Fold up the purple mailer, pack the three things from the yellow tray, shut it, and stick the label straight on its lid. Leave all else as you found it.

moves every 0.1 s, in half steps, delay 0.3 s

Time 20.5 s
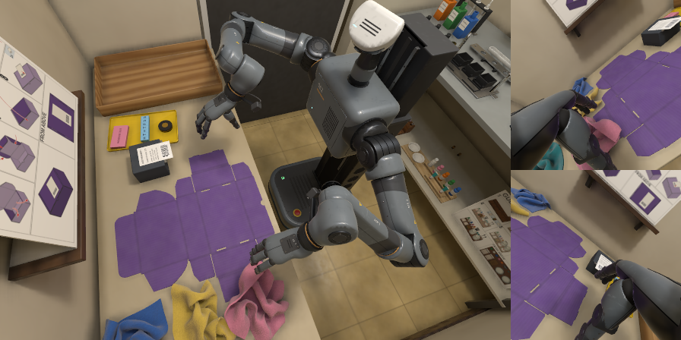C561 R477671385500600499405499469096t517487622i529606624m506607625r482607621e491643481 L519674288500600501595500530096t517513622i529394623m506393625r482393621e613682292

hold
R500496500 L500496500
R500486500e500486500 L500486500e500486500
R500472500e500470500 L500472500e502470500
R500460500e500460500 L502460500e500460500
R502450502e500456500 L502450502e496456498
R502450500e500456500 L500450500e496454498
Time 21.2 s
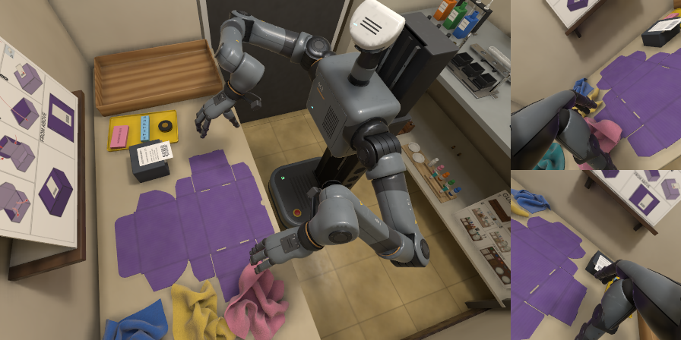C561 R477668385500600499405499469096t517487622i529606624m506607625r482607621e491639480 L519670287500600501595500530096t517513622i529394623m506393625r482393621e613678291

R500454500e500458500 L500454500e498456498
R500462500e500462500 L500462500e500462500
R500462500e500462500 L500462500e500462500
R500462500e500462500 L500462500e500462500
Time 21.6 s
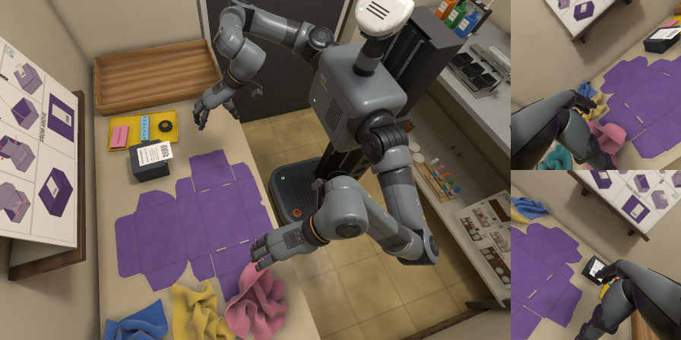C561 R477659385500600499405499469096t517487622i529606624m506607625r482607621e491632480 L519661288500600501595500530096t517513622i529394623m506393625r482393621e612671291

R500464500e500464500 L500464500e500464500
R500466500e500466500 L500466500e500466500
R500466500e500466500 L500466500e500466500
R500466500e500466500 L500466500e500466502
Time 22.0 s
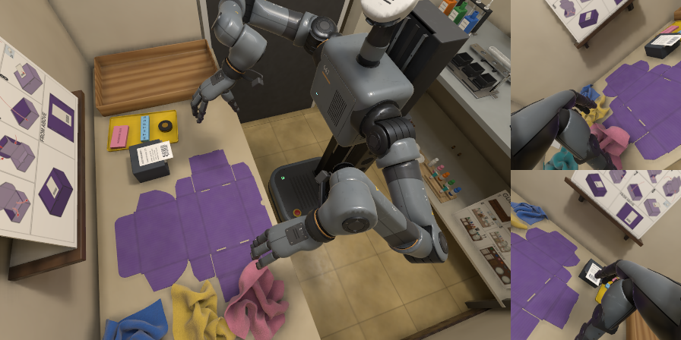C561 R477649385500600500405499469096t517487622i529606624m506607625r482607621e491622480 L519651288500600501595500530096t517513622i529394623m506393625r482393621e612660291

R500464500e500462500 L500462502e500462502
R500464502e500460502 L500464502e502462502
R500474502e500466502 L500474500e504468504
R500488500 L500488500
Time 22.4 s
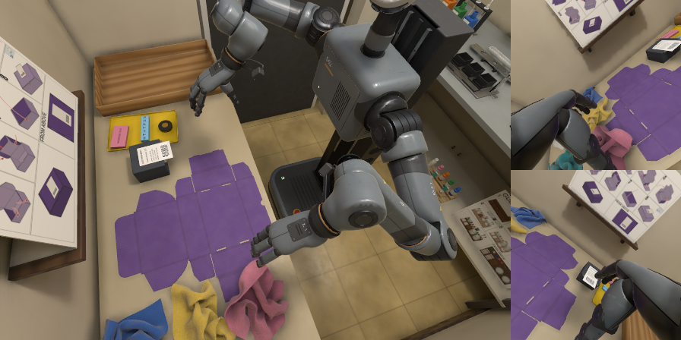C561 R477642385500600499405499469096t517487622i529606624m506607625r482607621e491616480 L519645287500600501595500530096t517513622i529394623m506393625r482393621e612654291

L500498500
hold
R500498500
hold
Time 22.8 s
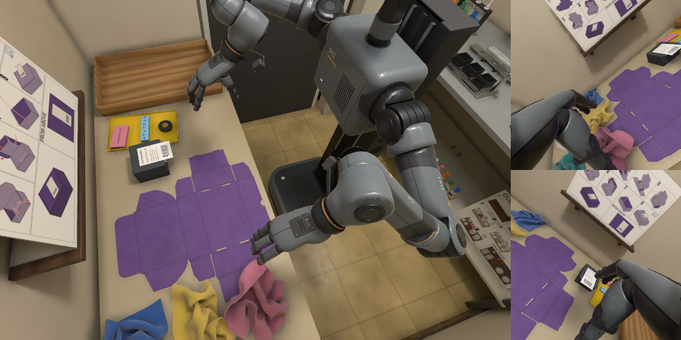C561 R477638385500600499405499469096t517487622i529606624m506607625r482607621e491609481 L519640288500600501595500530096t517513622i529394623m506393625r482393621e613648292

hold
hold
hold
hold
